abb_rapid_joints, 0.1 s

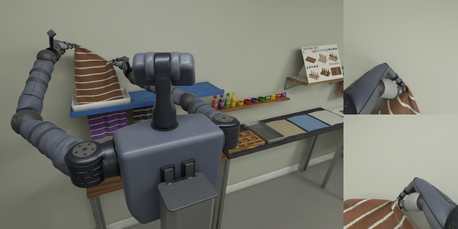R joints 84 8 -64 63 -11 -36 142, 797 52 1540, 66 75 -5, 70 -58 41, 0, tips 14 40 126, 16 53 126, 6 45 63, -10 43 56, -22 42 51. L joints 95 38 -56 62 65 -31 78, 788 242 1645, 62 -77 -15, -77 -56 -31, 0, tips 14 -41 125, 17 -52 126, 6 -45 63, -11 -43 56, -22 -42 51. Torso joints 924. Base. Camera -455 174 1816, 83 -32 -45, -37 -93 -1
T_ROB_R: MoveAbsJ [84.2,8.1,-64.4,63.1,-10.6,-35.5,141.9], vmax, fine, tool0;
T_ROB_R: g_MoveTo 0.0;
T_ROB_R: Set_thumb [14.3,40.5,125.6];
T_ROB_R: Set_index [16.3,53.1,126.1];
T_ROB_R: Set_middle [6.5,44.9,62.5];
T_ROB_R: Set_ring [-10.0,43.1,56.1];
T_ROB_R: Set_little [-21.8,41.8,50.8];
T_ROB_L: MoveAbsJ [94.6,37.5,-55.6,62.2,65.0,-30.7,78.2], vmax, fine, tool0;
T_ROB_L: g_MoveTo 0.0;
T_ROB_L: Set_thumb [14.2,-40.6,124.6];
T_ROB_L: Set_index [16.6,-51.5,125.6];
T_ROB_L: Set_middle [6.3,-45.0,62.5];
T_ROB_L: Set_ring [-10.5,-43.1,55.8];
T_ROB_L: Set_little [-21.9,-41.7,51.1];
Set_torso [923.6];
Set_base [0.0,0.0,0.0];

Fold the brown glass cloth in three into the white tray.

T_ROB_R: MoveAbsJ [83.4,6.5,-63.6,59.2,-13.1,-32.9,143.1], vmax, fine, tool0;
T_ROB_R: Set_thumb [15.7,52.5,121.6];
T_ROB_R: Set_index [18.1,41.8,122.2];
T_ROB_R: Set_middle [6.5,44.7,63.1];
T_ROB_R: Set_ring [-10.1,43.0,55.9];
T_ROB_R: Set_little [-21.2,41.1,51.4];
T_ROB_L: MoveAbsJ [94.0,36.1,-55.6,59.4,66.3,-29.0,75.6], vmax, fine, tool0;
T_ROB_L: Set_thumb [15.7,-50.7,121.6];
T_ROB_L: Set_index [18.3,-41.3,122.0];
T_ROB_L: Set_middle [6.3,-44.8,63.2];
T_ROB_L: Set_ring [-10.7,-43.4,55.6];
T_ROB_L: Set_little [-21.5,-41.7,51.2];
